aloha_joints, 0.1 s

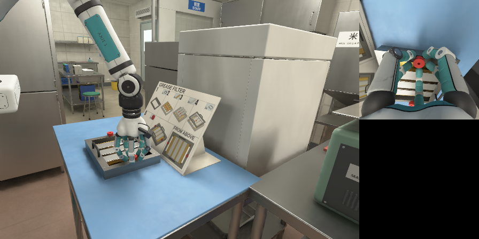R joints 33 40 112 0 28 -167, 464 -259 54, 0 0 -100, -70 72 0, 34, tips 0 -25 147, 25 -8 146, 15 20 147, -15 21 146, -24 -8 146. Torso joints 782. Base. Camera 221 -859 408, 56 77 -32, 82 -58 4
[0.573, 0.693, 1.963, 0.007, 0.484, -2.922, 0.22, 0.000, -0.025, 0.147, 0.025, -0.008, 0.146, 0.015, 0.020, 0.147, -0.015, 0.021, 0.146, -0.024, -0.008, 0.146, 0.782, 0.000, 0.000, 0.000]

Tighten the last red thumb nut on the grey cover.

[0.572, 0.693, 1.962, 0.006, 0.485, -2.908, 0.14, 0.000, -0.019, 0.147, 0.017, -0.006, 0.146, 0.012, 0.017, 0.147, -0.010, 0.014, 0.146, -0.016, -0.005, 0.146, 0.782, 0.000, 0.000, 0.000]
